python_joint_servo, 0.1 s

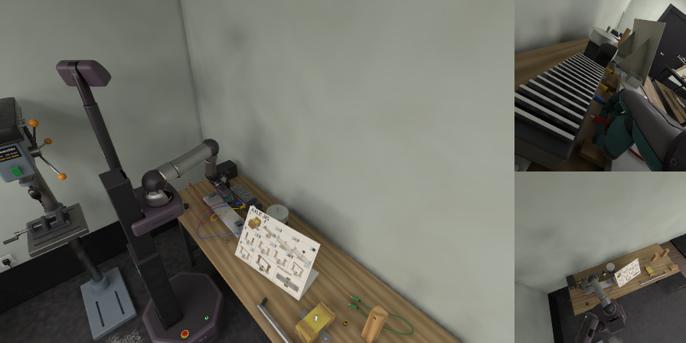R joints -10 85 28 79 96 -77 -3, 515 88 29, 16 -17 -97, -1 -99 17, 1, tips 17 35 105, 19 57 107, 6 45 63, -10 43 56, -22 42 51. Torso joints 860. Base. Camera -166 -1117 1229, 50 65 -57, 78 -62 -3
arm.servo_j([-0.168, 1.481, 0.489, 1.387, 1.679, -1.336, -0.047])
arm.gripper.move(0.001)
arm.move_thumb(0.017, 0.035, 0.105)
arm.move_index(0.019, 0.057, 0.107)
arm.move_middle(0.006, 0.045, 0.063)
arm.move_ring(-0.010, 0.043, 0.056)
arm.move_little(-0.022, 0.042, 0.051)
torso.move(0.860)
base.move(0.000, 0.000, 0.000)

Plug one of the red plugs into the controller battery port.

arm.servo_j([-0.166, 1.492, 0.494, 1.350, 1.697, -1.349, -0.063])
arm.gripper.move(0.000)
arm.move_thumb(0.021, 0.055, 0.093)
arm.move_index(0.024, 0.036, 0.091)
arm.move_ring(-0.010, 0.043, 0.055)
arm.move_little(-0.021, 0.042, 0.051)
